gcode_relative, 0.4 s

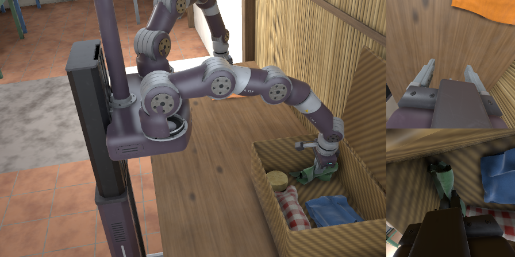R 578 -106 89, 1 32 -95, -4 -95 -32, 7. L 359 494 170, 0 -1 -100, 100 2 0, 75. Base. Camera 52 -1151 1011, 8 84 -54, 99 -14 -8

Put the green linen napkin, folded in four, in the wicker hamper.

T1 G91 G1 X-0.4 Y-19.6 Z-18.3 A4.1 B-0.7 C-0.4 S6.3
